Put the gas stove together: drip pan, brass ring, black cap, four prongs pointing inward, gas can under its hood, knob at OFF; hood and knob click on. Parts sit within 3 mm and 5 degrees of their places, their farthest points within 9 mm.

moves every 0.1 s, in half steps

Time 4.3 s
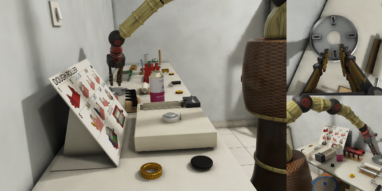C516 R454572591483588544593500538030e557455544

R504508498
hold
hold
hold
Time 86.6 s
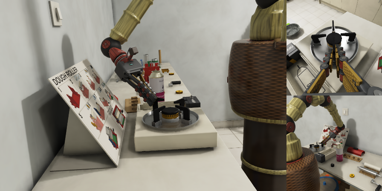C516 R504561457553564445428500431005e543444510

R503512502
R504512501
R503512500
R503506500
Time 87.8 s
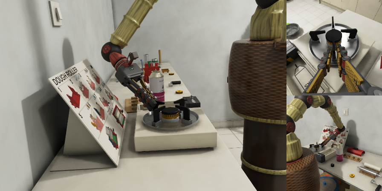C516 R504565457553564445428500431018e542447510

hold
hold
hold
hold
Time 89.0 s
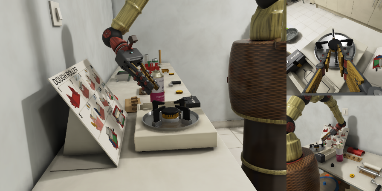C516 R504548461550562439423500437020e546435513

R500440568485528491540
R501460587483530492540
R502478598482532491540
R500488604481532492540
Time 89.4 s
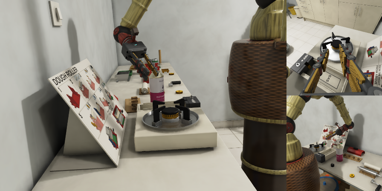C516 R504541480537550422410498456034e549428529

R501494607482532494540
R501494607482532494540
R502496608483532492540
R502496608482530494536
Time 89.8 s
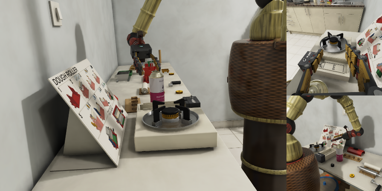C516 R503540504518537409402498480070e552430549

R509496606482530494500
R517498602482532494500
R533496594482532497500
R548500585483532499500
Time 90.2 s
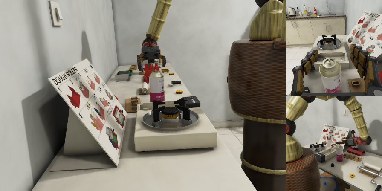C516 R507540523499525403400500501092e558433568

R553520572482532501500
R550544559482530504500
R544568547482530504500
R537582541482530504500
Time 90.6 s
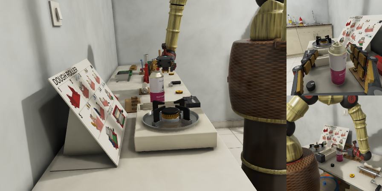C516 R519552538473510404404499528092e565443583

R533582533484528505500
R526572525486526505500
R519554515492518501500
R511538506497508500500
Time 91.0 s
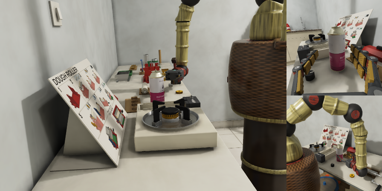C516 R523566543458500409409500542092e568463592

R504518501
R501504498500502500500
hold
hold
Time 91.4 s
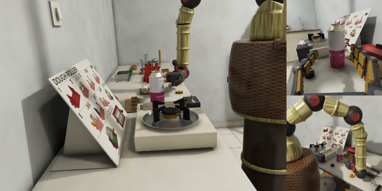C516 R524568543456500410410500544092e569466593

hold
hold
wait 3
R491502488
R481508475500498500494
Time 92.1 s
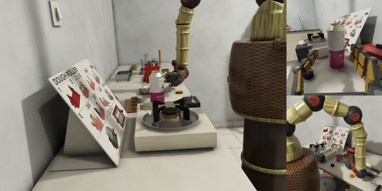C516 R522569542457500410410500543092e568466592

R472512461
R467510451
R473506454
R482500461
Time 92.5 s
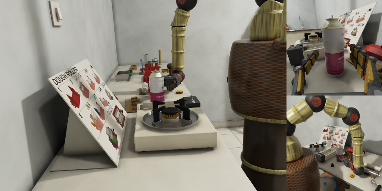C516 R516571534458500409409500542090e562469585

R489496471
R493496477
R497496488
hold
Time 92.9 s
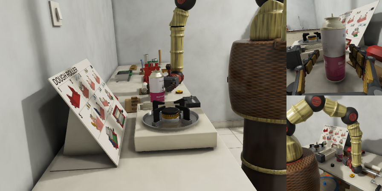C516 R513571528457500409409500543086e559468581

hold
R503498502500500500473
hold
hold
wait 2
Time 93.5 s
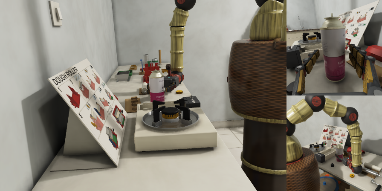C516 R514571529457500409409500543086e559468581

hold
hold
hold
hold
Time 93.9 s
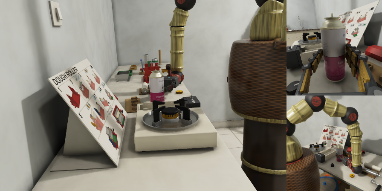C516 R514571529457500409409500543066e559468581

hold
hold
R503496500500500500490
hold
hold
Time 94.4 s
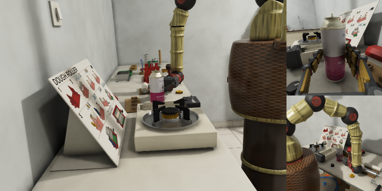C516 R514571528457500410410500543066e559468581

hold
hold
hold
hold
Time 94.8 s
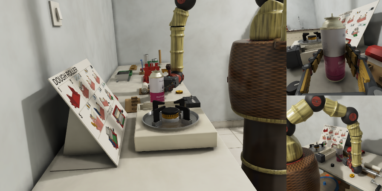C516 R514571528457500410410500543066e559468581

R503478500
R501462498503498500500
R501458496510488500500
R505462491516480499500
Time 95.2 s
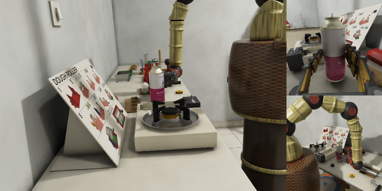C516 R514565528462505408407499538066e560461580

R503466490518474499500
R503468487521472499500
R503470487521470499500
R504468488521470499500
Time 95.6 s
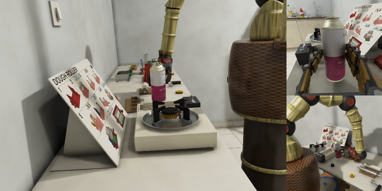C516 R514559525482521404402496517066e558447575

R503468487521472499500
R504470485523472500500
R505474484522470502500
R503476482522470504500
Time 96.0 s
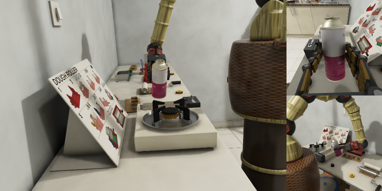C516 R514554521503538408400495495066e557436567

R503480480521472506500
R504482478521472509500
R506484476521472509500
R504484478520472510500
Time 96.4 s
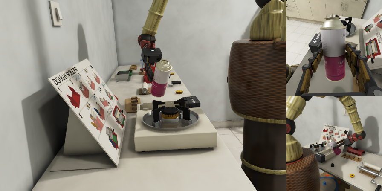C516 R515551516519554418404492473066e556427557

R503486477519472512500
R502488474519472512500
R502490474520472513500
R502492474519472515500
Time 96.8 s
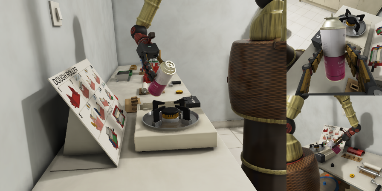C516 R514550510529568432413490452066e557420546

R502492474519472515500
R502492474516474515500
R501492473516474515500
R504496472518472516500
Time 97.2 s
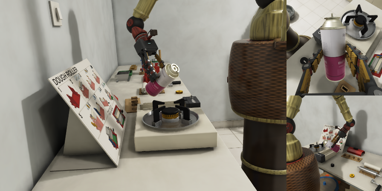C516 R514550504533579449426489434066e559415536

R502496471516472518500
R502496471516472518500
R502496474516472518500
R502496474515474517500
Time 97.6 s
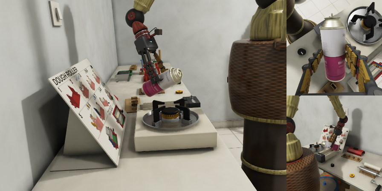C516 R514550497531589467443490418066e562410525

R501496473515474517500
R501498473516472518500
R504500472516472518500
R502500474514472518500
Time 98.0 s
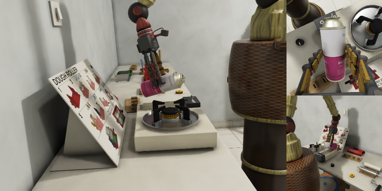C516 R514551492525595483460494409066e566407515

R501502476514472518500
R502504478512472520500
R502508478510472520500
R502514481507472521500
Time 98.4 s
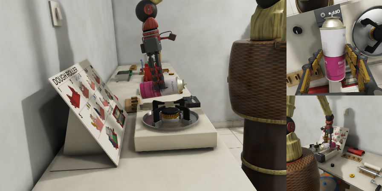C516 R513554486511599497483499401066e571405508

R501516486505474519500
R502516491502478517500
R501516496500486513500
R504516498499492507500
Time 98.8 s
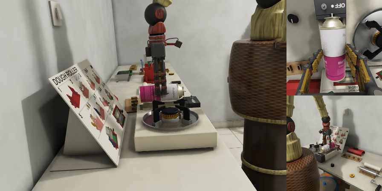C516 R513558484501600500497500400066e573405504

R504508498500496503500
hold
R502494501
hold
